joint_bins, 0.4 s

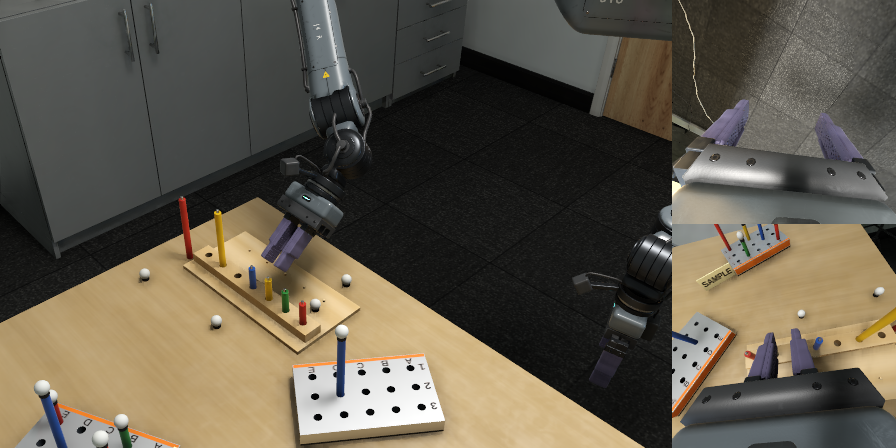R joints -1 84 -52 110 12 -50 -75, 415 -555 856, 63 -44 -64, -58 -82 0, 22. L joints -2 -5 -28 86 -1 -78 102, 383 2 703, 8 -15 -99, -95 27 -12, 94. Torso joints 462. Base. Camera 1294 -296 1594, -79 -15 -59, -19 98 1

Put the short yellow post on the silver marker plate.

126 122 125 118 135 134 123 59 128 128 128 128 128 128 128 255 128 128 128 128
